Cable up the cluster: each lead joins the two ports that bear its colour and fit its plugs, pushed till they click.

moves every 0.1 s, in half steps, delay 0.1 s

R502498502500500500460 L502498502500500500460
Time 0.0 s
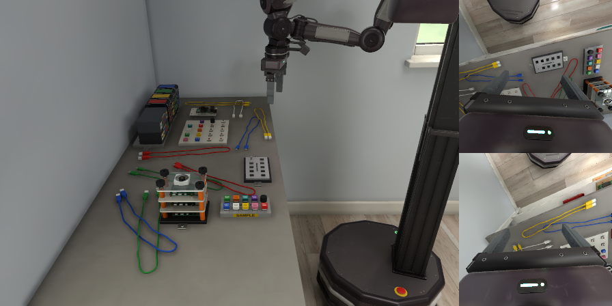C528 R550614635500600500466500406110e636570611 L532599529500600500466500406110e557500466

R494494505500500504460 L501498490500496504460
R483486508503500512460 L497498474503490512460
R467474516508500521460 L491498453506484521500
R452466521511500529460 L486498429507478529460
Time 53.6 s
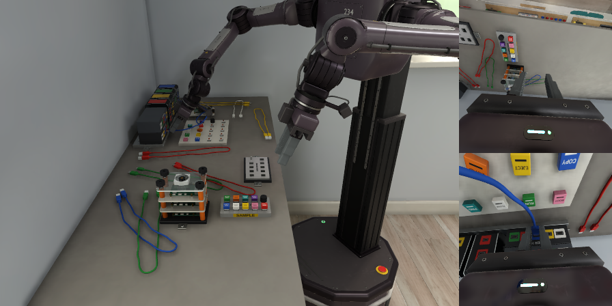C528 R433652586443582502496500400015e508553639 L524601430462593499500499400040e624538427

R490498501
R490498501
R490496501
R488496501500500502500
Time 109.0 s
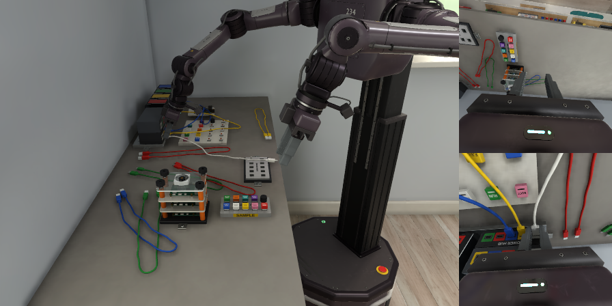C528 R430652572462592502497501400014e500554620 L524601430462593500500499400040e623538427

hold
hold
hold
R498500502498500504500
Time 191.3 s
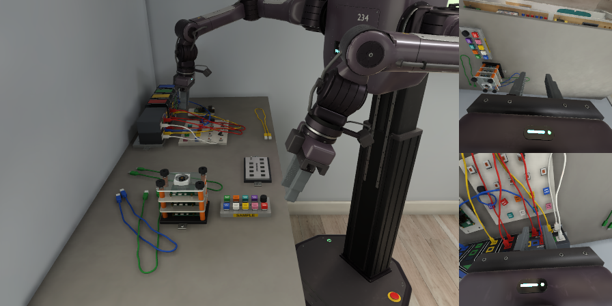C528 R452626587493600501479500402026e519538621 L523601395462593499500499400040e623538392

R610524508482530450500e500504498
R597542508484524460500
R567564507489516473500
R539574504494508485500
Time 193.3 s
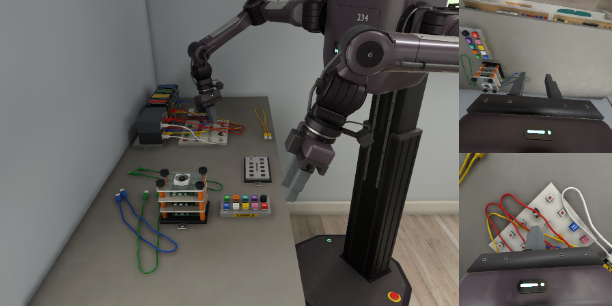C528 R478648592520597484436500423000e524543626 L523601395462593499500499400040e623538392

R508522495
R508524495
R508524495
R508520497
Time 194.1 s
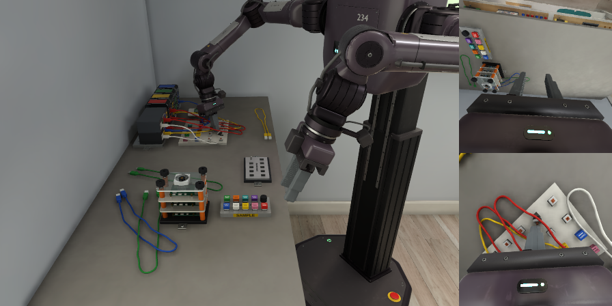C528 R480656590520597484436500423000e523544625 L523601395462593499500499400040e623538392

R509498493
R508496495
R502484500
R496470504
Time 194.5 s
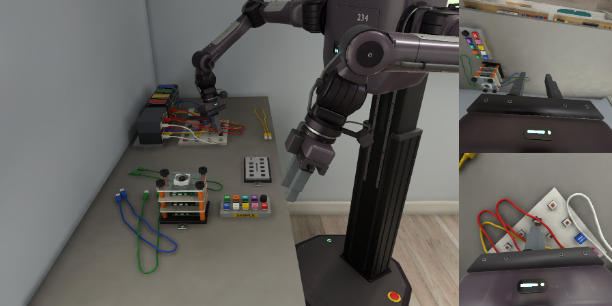C528 R481656589520597484436500423000e523544625 L523601395462593499500499400040e623538392

R496466504500498502500
R500466500502492502500
R504474496502486504500
R507484491505480506500
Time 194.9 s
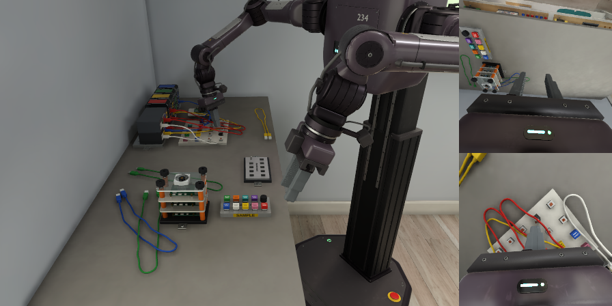C528 R481648589519597485439500421000e526543627 L523601396462593499500499400040e623538392

R507488491505478506500
R505488491505478506526
R505490491503478506500
R507492493502482504500
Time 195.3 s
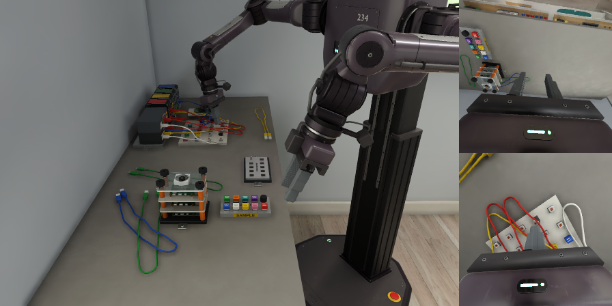C528 R481646587517598491451500413000e526542627 L523601395462593499500499400040e623538392

R506494495502490502500
hold
hold
hold
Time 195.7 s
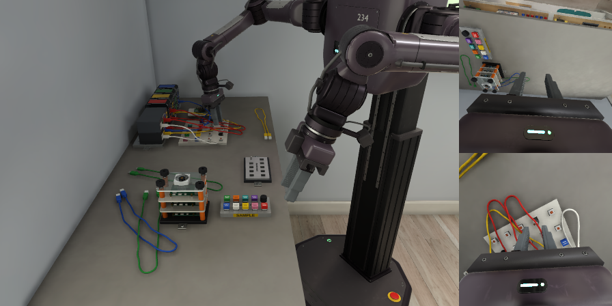C528 R482645586516598494459501409026e526542627 L523601395462593499500499400040e623538392

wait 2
R516502502501488508494
R533506505504476516500
R545508509506470519500
R551510509507464523500
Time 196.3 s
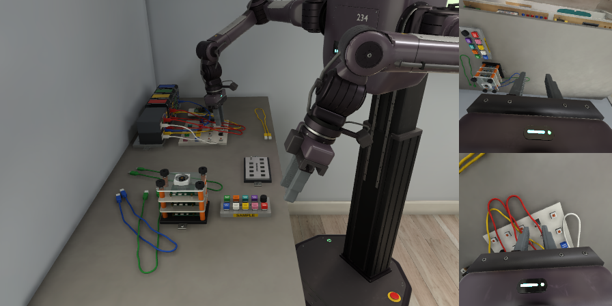C528 R485646587511599496468500405020e529542630 L523601395462593499500499400040e623538392

R553510506505460526500e568504533
R551512507501462526500
R539520504500468520500
R529530505500478514500
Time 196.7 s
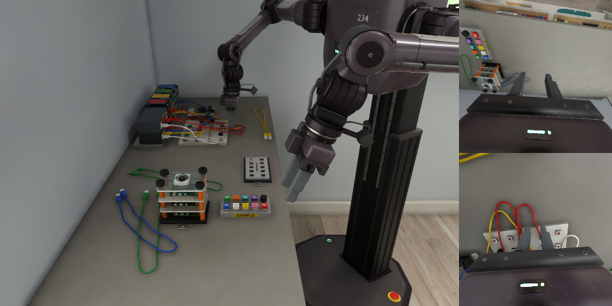C528 R496649588492600500496499400020e544543637 L523601395462593499500499400040e623538392

R512534503499488508500
R500534502
R496530500e467496490
R498524498500500500480e466496486
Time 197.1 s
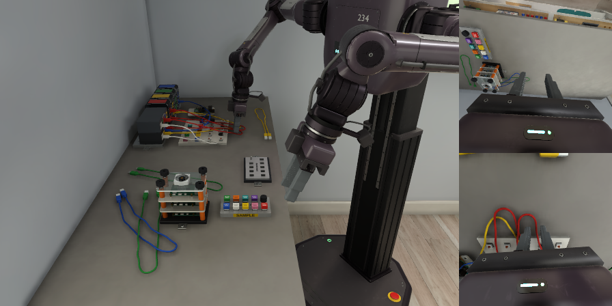C528 R499656589486599499507500400020e546542638 L523601395462593499500499400040e623538392

R500514500
hold
hold
hold
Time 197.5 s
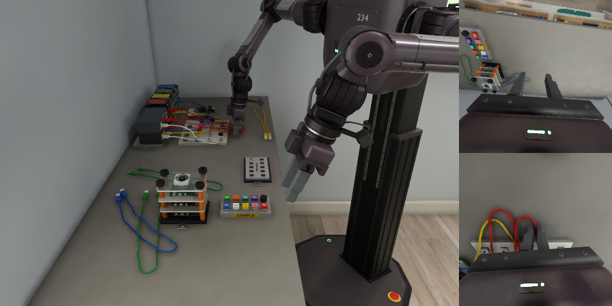C528 R498660589486599499507500400003e542541636 L523601395462593499500499400040e623538392

hold
hold
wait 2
R504484500
R506468501
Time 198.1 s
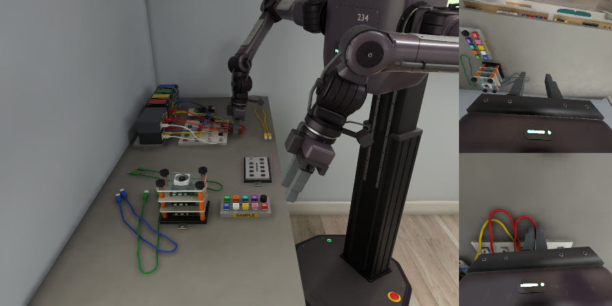C528 R499659589486599499507500400003e543541637 L523601395462593499500499400040e623538392

R507460507500498500500
R506462515500496500500
R505474528500490500500
R504490536500486500500
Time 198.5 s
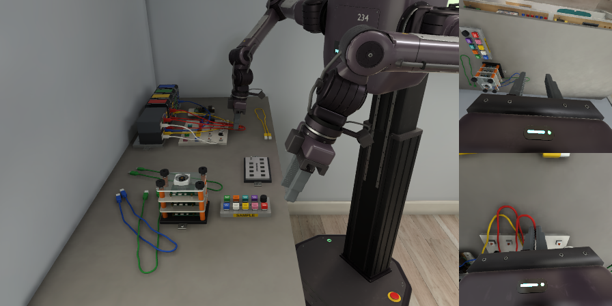C528 R499652591486599499509500400003e549540639 L523601395462593499500499400040e623538392

R504506540502486500500
R502516536500488500500
R501524524500492500500
R503526510500496500514
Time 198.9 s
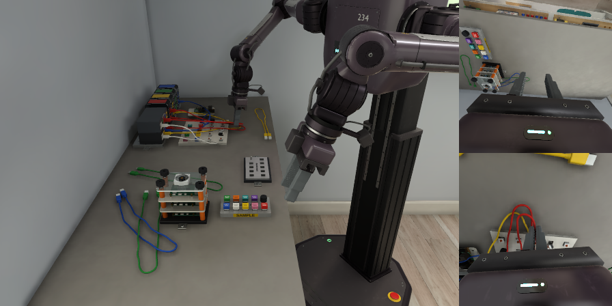C528 R499652598486599497519500402003e554539640 L523601395462593499500499400040e623538392

R504516502
hold
hold
hold
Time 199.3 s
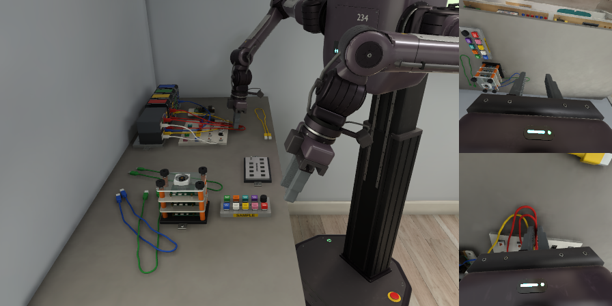C528 R499656600486599497521500402015e553539640 L523601395462593499500499400040e623538392

hold
R500496500
R500478500e515504504
R500462498500502500500
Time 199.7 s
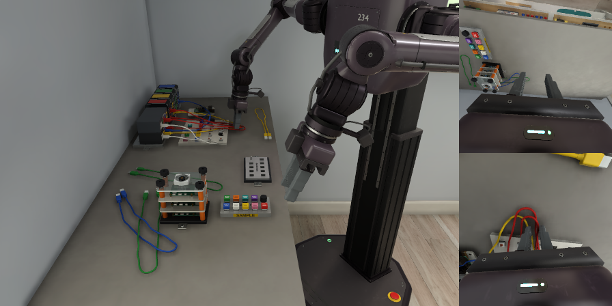C528 R500655600486599497521500402017e554539640 L523601395462593499500499400040e623538392

R491460489501514494500
R480466478502528486500
R469478471502534484500
R466488467500536482500
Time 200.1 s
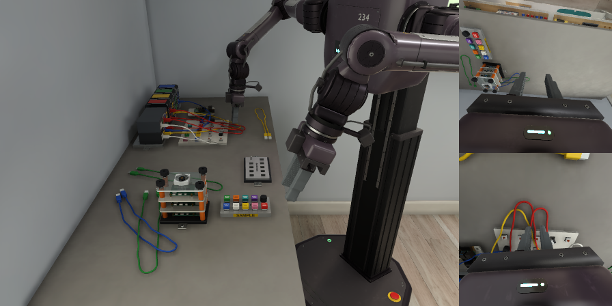C528 R497648597491600499510500400017e551540640 L524601396462593499500499400040e623538392

R468490467498538482500
R472490469498536482509
R479492476498530484500
R482494480497524488500
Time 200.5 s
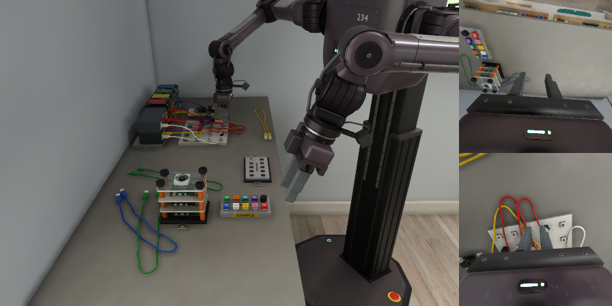C528 R489646590506600499479500402017e534542632 L523601395462593499500499400040e623538392

R489496489497514494500
hold
hold
hold
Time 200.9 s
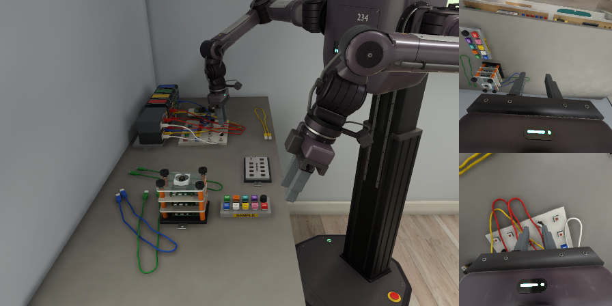C528 R487645588510599497470500405026e531542631 L523601395462593499500499400040e623538392

hold
hold
R502498500500488502503
R502498500501476506500
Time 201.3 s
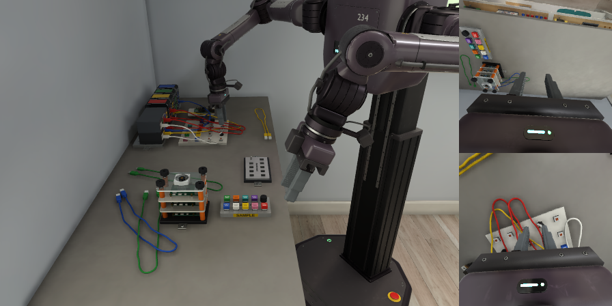C528 R487645588510599497474500403026e531542631 L523601395462593499500499400040e623538392

R502500500501468508500
R500500498499464508500
R500498498499460508500
R500498500499460508500
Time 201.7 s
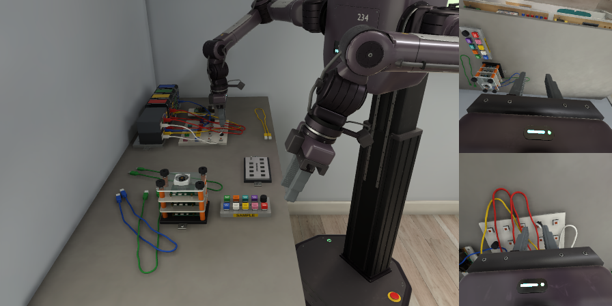C528 R486645587504600499501499400029e533542632 L523601395462593499500499400040e623538392

R500500498497462508500
R500500498497462508500
R500498500497462508500
R500498500495460509500
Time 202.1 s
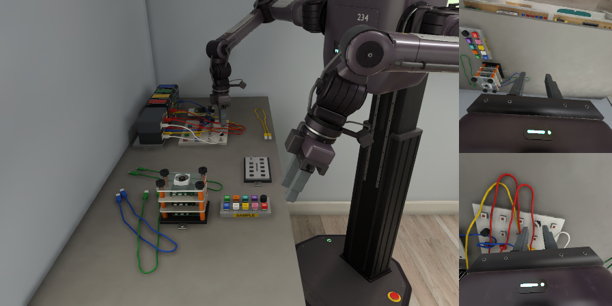C528 R486645587499600497527497404029e535542633 L523601395462593499500499400040e623538392

R500500498495460509500
R500500498495462507500
R500498498495462507500
R500498500495462507500
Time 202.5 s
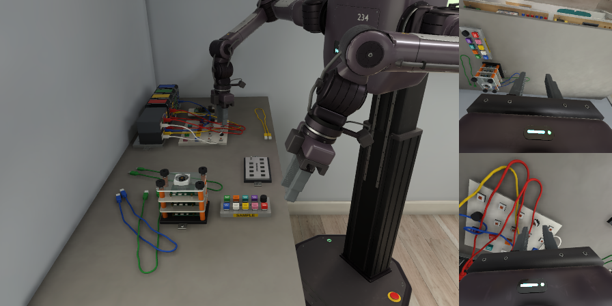C528 R485646587495600492555496416029e538541635 L523601395462593499500499400040e623538392

R500500498492460505500e510504503
R500500498492460505500
R500498498492462505500
R500498500492462505500
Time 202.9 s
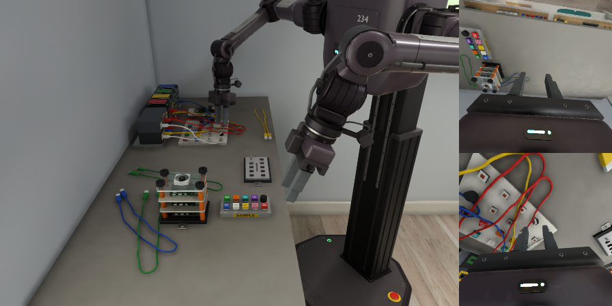C528 R485646586495599485580495440029e541541636 L523601395462593499500499400040e623538392

R500498498492462503500
R500498498492462503500
R500500498492460503500
R500500500492462501500
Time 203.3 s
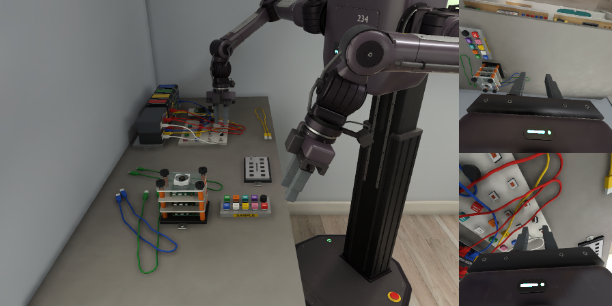C528 R484646586498598478593494463029e541541636 L523601395462593499500499400040e623538392

R502498498492468501500
R502498500494476501500
R500500500498486500500
hold
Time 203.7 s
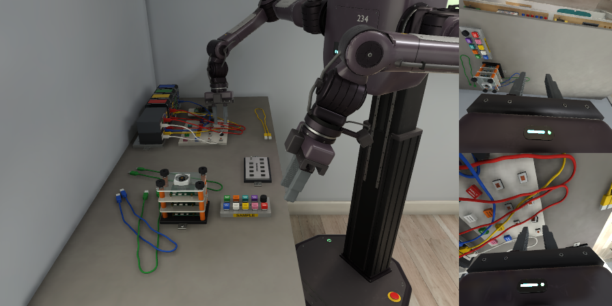C528 R484646586503596473599493485029e539541635 L523601396462593499500499400040e623538392

R502498500
hold
R502500500500502500497
R502506496500508500497
R501514490500514498500
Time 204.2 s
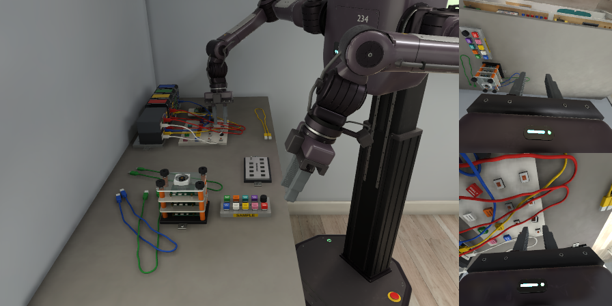C528 R484646586503596473598493484029e539541635 L523601395462593499500499400040e623538392

R501520488500516498500
R499524488500516500500
R501526490
R503526492
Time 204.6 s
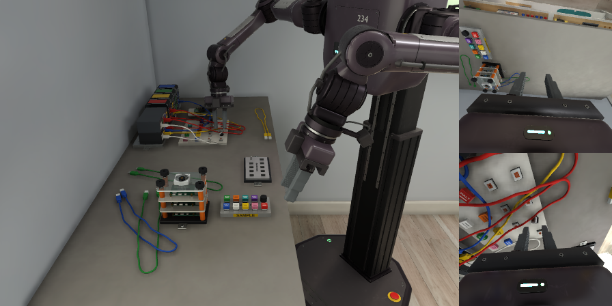C528 R484651583501596473596492474026e537542634 L523601395462593499500499400040e623538392

R503524494
R502520496
R504510502
R505502508
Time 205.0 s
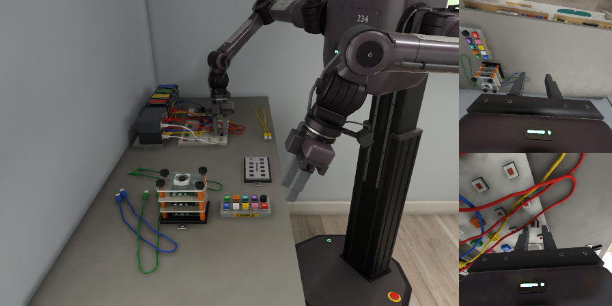C528 R484657582501596473596492473026e534543632 L523601395462593499500499400040e623538392

R505498511
R505498511
hold
R502500502500502500500
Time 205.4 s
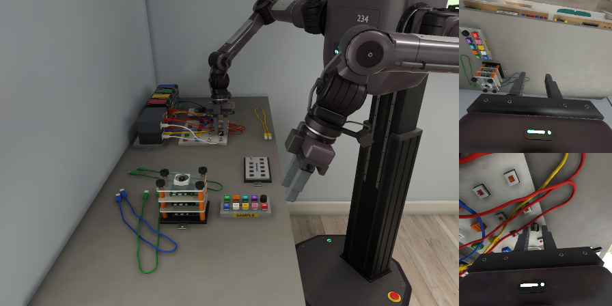C528 R484657584501596473596492473026e535543633 L523601395462593499500499400040e623538392

R500500500500502500487
hold
hold
hold
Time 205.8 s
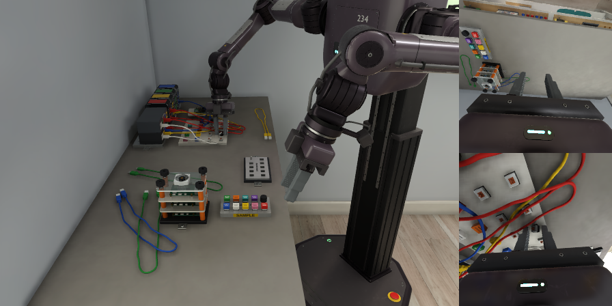C528 R484657584501596473596492472026e535543633 L523601395462593499500499400040e623538392

hold
hold
hold
hold
R502488500
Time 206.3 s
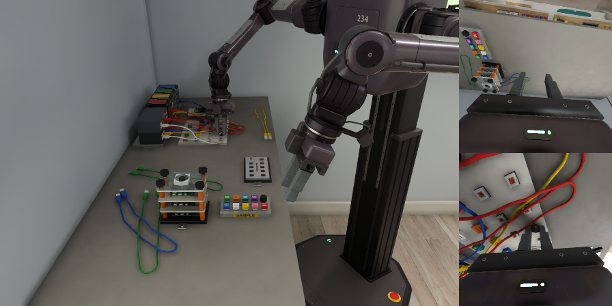C528 R484657584501596473596492472016e535543633 L523601395462593499500499400040e623538392

R502480498502498502500
R500484496508496503500
R497494492515494504500
R495498492517494506500
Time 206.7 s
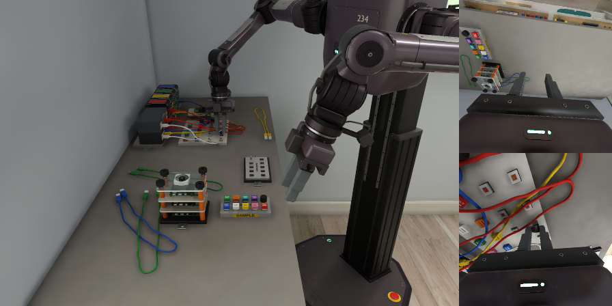C528 R484654583499598479597495475016e534543633 L523601396462593499500499400040e623538392

R495498494517494508500
R497498494517494508500
R497498494519494508500
R495498494519494508500
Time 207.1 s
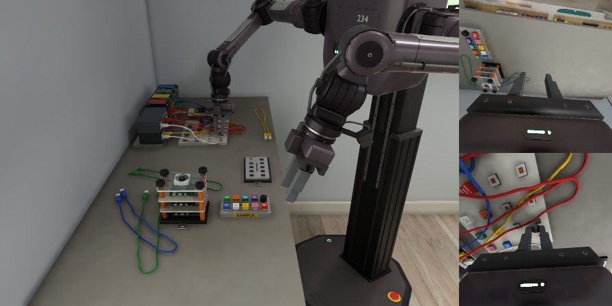C528 R482654582495599490598503478016e532543632 L523601395462593499500499400040e623538392

R495498494517494508500
R495498494517496508500
R495500494517496508500
R495500494517496508500
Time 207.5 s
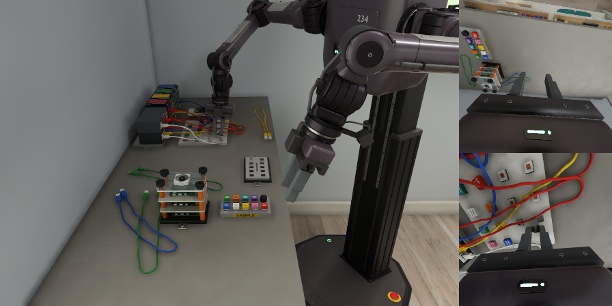C528 R481654581488599505598513484016e527545628 L523601395462593499500499400040e623538392

R497498494517496508500
R495498494515496510500
R495498494515498510500
R498498496515498508500
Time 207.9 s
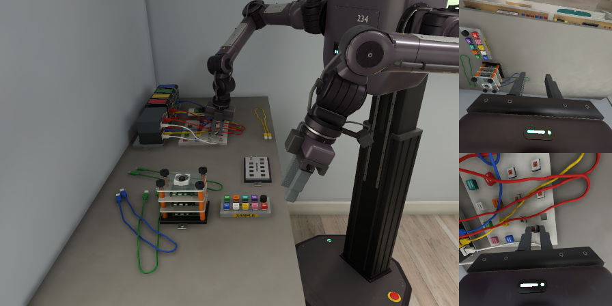C528 R479654580481597515597520488016e523546625 L523601395462593499500499400040e623538392

R498500496513498507500
R500508498509500505500
R500512498
R500508500
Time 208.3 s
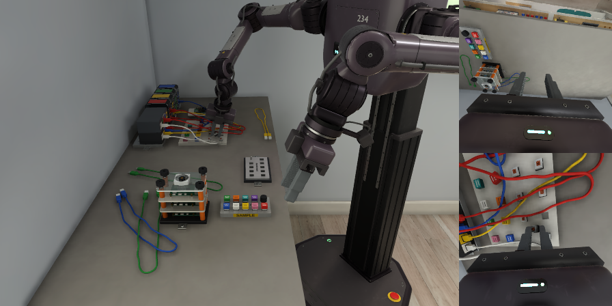C528 R479655579477595523596526491016e519548621 L523601395462593499500499400040e623538392

R502502502500498500511
hold
hold
R502498500
